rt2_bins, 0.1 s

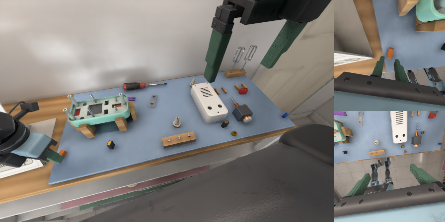R 327 -208 299, 0 0 -100, 0 -100 0, 110. L 410 248 45, 0 0 -100, -45 -89 0, 28. Base. Head -19 52. Camera 185 -25 423, 58 -20 -79, -33 -94 0

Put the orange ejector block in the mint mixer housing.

0 128 128 128 128 128 128 0 128 128 125 128 128 128 190 128 128 128 128 128
